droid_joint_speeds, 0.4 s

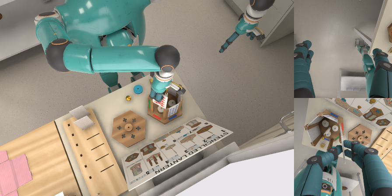R joints 130 30 -92 68 -58 93 -56, 478 19 1145, 1 -7 -100, 46 -88 6, 0, tips 0 -8 145, 12 7 147, -12 8 146. L joints 92 96 -65 97 -73 101 -65, 416 432 1107, 0 0 -100, 0 -100 0, 126, tips 0 75 145, 12 -74 147, -12 -74 147. Torso joints 476. Base. Camera 733 -149 1885, -33 15 -93, 47 88 -3

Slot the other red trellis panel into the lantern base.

[-0.02, 0.00, 0.00, 0.03, -0.01, -0.03, 0.01, 1.00, 0.000, 0.000, 0.000, 0.000, 0.000, 0.000, 0.000, 0.000, 0.000, 0.00, 0.00, 0.00, 0.00, 0.00, 0.00, 0.00, 0.00, 0.000, 0.000, 0.000, 0.000, 0.000, 0.000, 0.000, 0.000, 0.000, 0.000, 0.000, 0.000, 0.000]
